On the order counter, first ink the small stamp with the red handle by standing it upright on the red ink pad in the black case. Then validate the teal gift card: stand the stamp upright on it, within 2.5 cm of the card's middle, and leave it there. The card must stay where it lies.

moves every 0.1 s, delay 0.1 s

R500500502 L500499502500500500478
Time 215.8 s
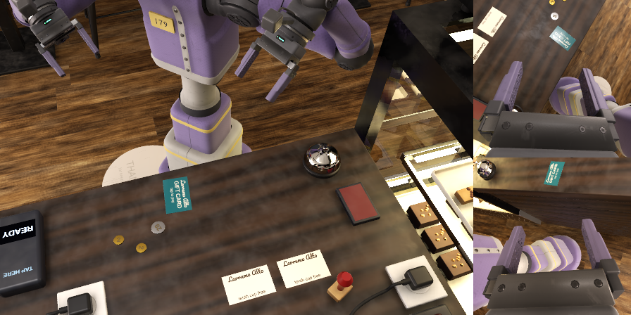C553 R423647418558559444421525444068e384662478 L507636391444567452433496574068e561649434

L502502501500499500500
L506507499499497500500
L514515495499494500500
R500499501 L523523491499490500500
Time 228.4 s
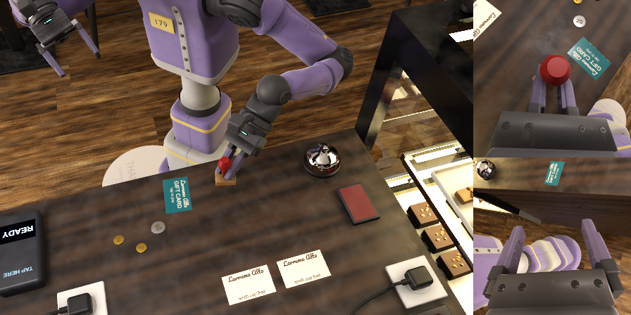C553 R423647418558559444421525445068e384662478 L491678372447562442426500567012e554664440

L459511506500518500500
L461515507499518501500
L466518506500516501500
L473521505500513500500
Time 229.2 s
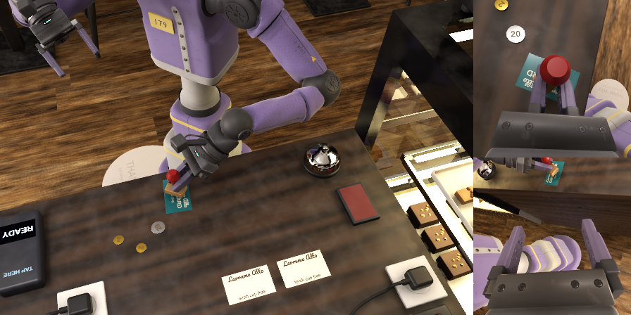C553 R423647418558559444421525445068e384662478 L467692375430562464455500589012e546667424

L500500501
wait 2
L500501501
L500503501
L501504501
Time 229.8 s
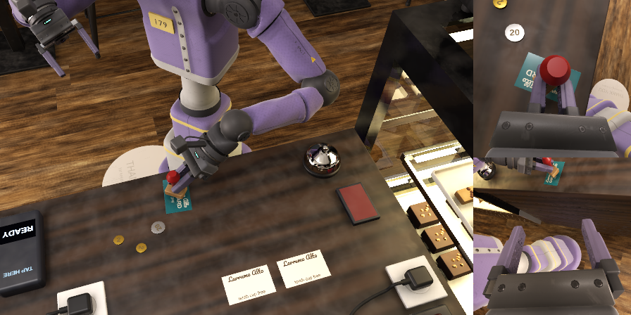C553 R423647418558559444421525445068e384662478 L467693375430562464455500589012e546668425

L501504501
L500504502
L500504502
hold
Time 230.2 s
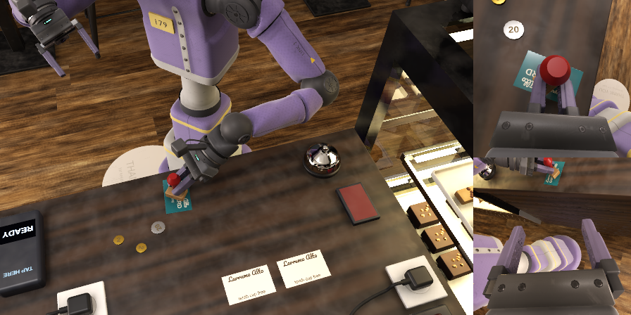C553 R423647418558559444421525445068e384662478 L467695375430562464454500589012e545669425

hold
hold
L500499501500500500500
hold
hold
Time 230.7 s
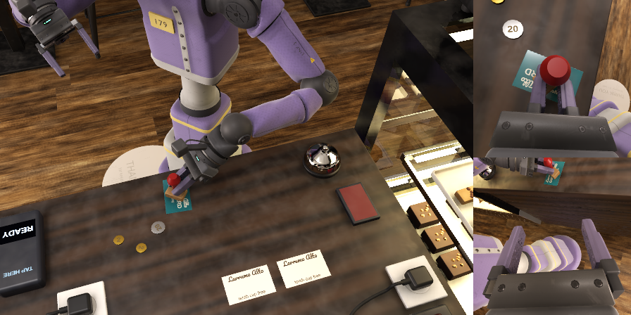C553 R423647418558559444421525445068e384662478 L467695375430561464454500589012e545669425

R500499502
hold
L501499501500500500538
hold
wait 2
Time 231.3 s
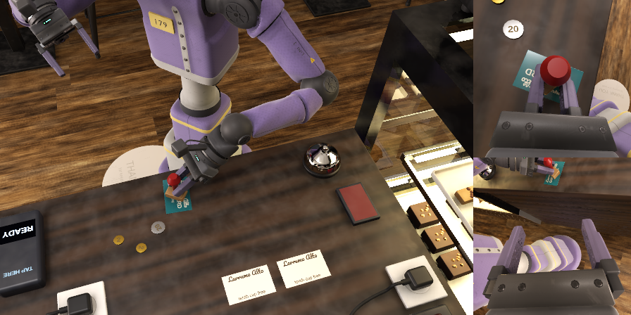C553 R423647418558559444421525445068e384662478 L467695375430561464454500589023e545669425

hold
hold
L502498503
L507494505
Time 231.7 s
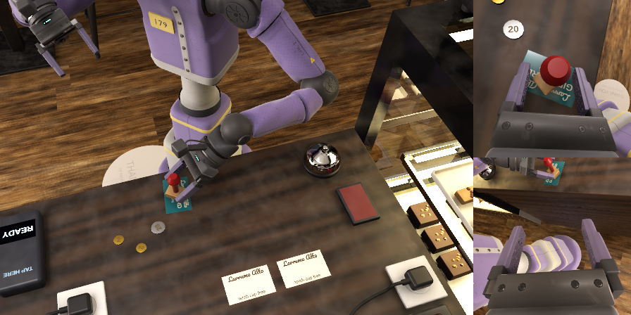C553 R423647418558559444421525445068e384662478 L467695375430561464454500589050e545669425

L514487508
L521476511
L523467512
L519463511
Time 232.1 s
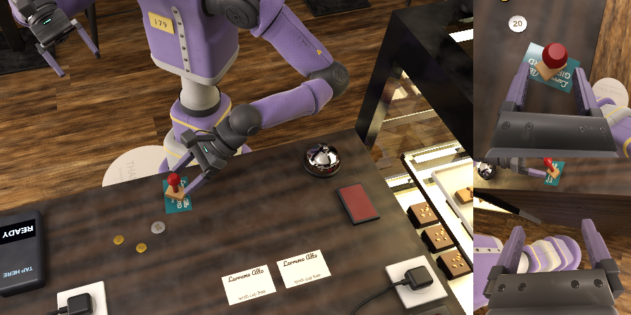C553 R423647418558559444421525444068e384662478 L472689378430561464454500589050e552662428

L514466510
L509474507
L505484504
L503493502
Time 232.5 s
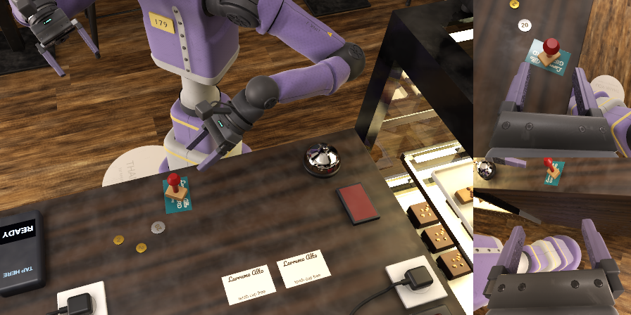C553 R423647418558559444421525444068e384662478 L479675382430561464454500589050e557655431

hold
hold
hold
hold
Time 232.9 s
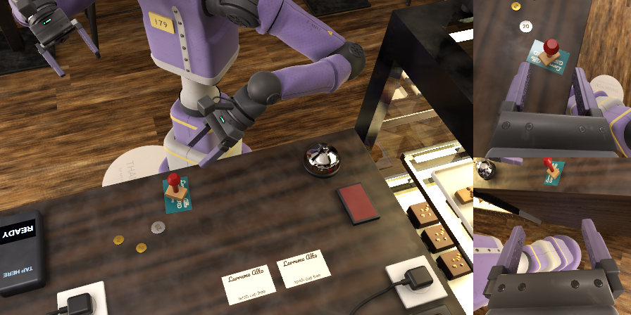C553 R423647418558559444421525445068e384662478 L480674382430561464454500589050e558655431

hold
hold
hold
hold
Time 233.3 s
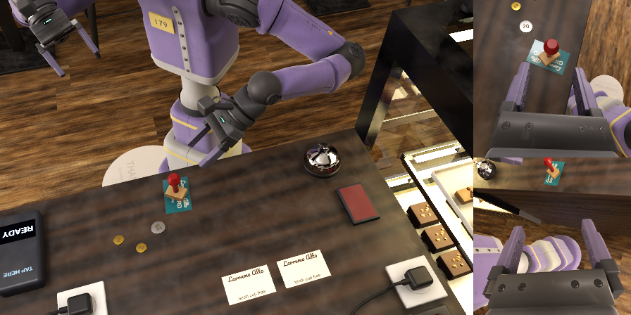C553 R423647418558559444421525445068e384662478 L480674382430561464454500589050e558655431

hold
hold
hold
hold
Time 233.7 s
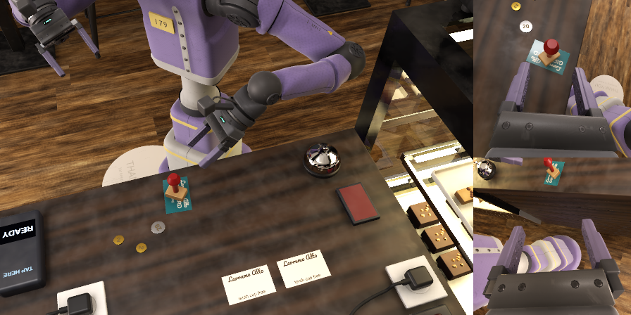C553 R423647418558559444421525445068e384662478 L480674382430561464454500589050e558655431

done
